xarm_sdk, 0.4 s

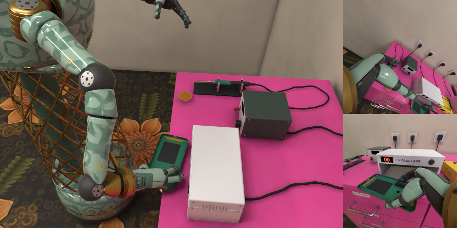R 381 -359 25, 16 72 -68, 99 -14 8, 66, tips 14 0 105, 18 70 107, 3 86 105. L 380 -18 244, 33 -90 -27, -82 -42 40, 81, tips 13 10 103, 18 -89 104, 3 -89 105. Camera 444 -773 664, -6 69 -73, 100 9 0
right.set_servo_cartesian([381.1, -359.1, 24.6, 173.3, -47.0, 86.9])
right.set_gripper_position(696)
right.move_thumb(13.6, -0.1, 105.3)
right.move_index(17.8, 70.4, 106.8)
right.move_middle(3.4, 86.4, 105.1)
left.set_servo_cartesian([380.3, -17.5, 243.5, 124.1, -61.2, -10.7])
left.set_gripper_position(850)
left.move_thumb(12.7, 10.3, 103.3)
left.move_index(17.8, -89.0, 104.3)
left.move_middle(3.4, -89.5, 105.3)

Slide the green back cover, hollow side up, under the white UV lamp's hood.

right.set_servo_cartesian([403.1, -395.4, 19.0, 170.6, -46.3, 88.5])
right.set_gripper_position(541)
right.move_thumb(13.0, 11.2, 106.2)
right.move_index(17.8, 70.2, 106.8)
right.move_middle(3.9, 76.5, 105.9)
left.set_servo_cartesian([380.0, -17.4, 243.6, 124.0, -61.3, -10.5])
